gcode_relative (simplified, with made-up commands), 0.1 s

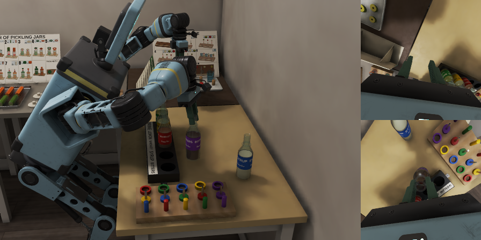R 509 -211 225, 19 -8 -98, -39 -92 0, 25. L 450 339 260, 0 -1 -100, 34 -94 1, 42. Base. Camera 466 -1449 861, -1 89 -46, 100 1 1

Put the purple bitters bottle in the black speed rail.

T1 G91 G1 X-18.8 Y-9.1 Z0.4 A0.0 B0.0 C0.0 S0.0
